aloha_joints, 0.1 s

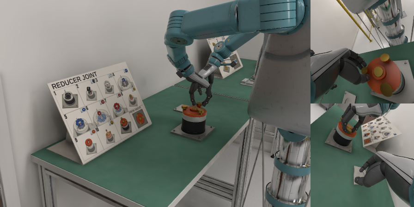R joints 85 22 -134 57 -12 33 91, 528 -146 104, 0 0 -100, 25 97 0, 10, tips 16 29 124, 15 65 126, 7 43 74. L joints 81 9 -119 60 -41 57 81, 421 21 119, 1 1 -100, 61 79 1, 26, tips 15 -26 124, 24 -67 125, 6 -67 125. Torso joints 469. Base. Camera -364 1022 589, 68 -64 -36, -68 -73 3
[1.414, 0.160, -2.070, 1.050, -0.719, 0.988, 1.407, 0.27, 0.015, -0.026, 0.124, 0.024, -0.067, 0.125, 0.006, -0.067, 0.125, 1.484, 0.377, -2.339, 0.996, -0.216, 0.573, 1.589, 0.11, 0.016, 0.029, 0.124, 0.015, 0.065, 0.126, 0.007, 0.043, 0.074, 0.469, 0.000, 0.000, 0.000]

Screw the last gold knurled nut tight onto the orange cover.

[1.506, 0.289, -2.192, 1.367, -0.735, 0.519, 1.871, 0.27, 0.015, -0.026, 0.124, 0.024, -0.067, 0.125, 0.006, -0.067, 0.125, 1.484, 0.377, -2.339, 0.995, -0.216, 0.574, 1.588, 0.11, 0.016, 0.028, 0.124, 0.015, 0.065, 0.125, 0.007, 0.043, 0.074, 0.469, 0.000, 0.000, 0.000]
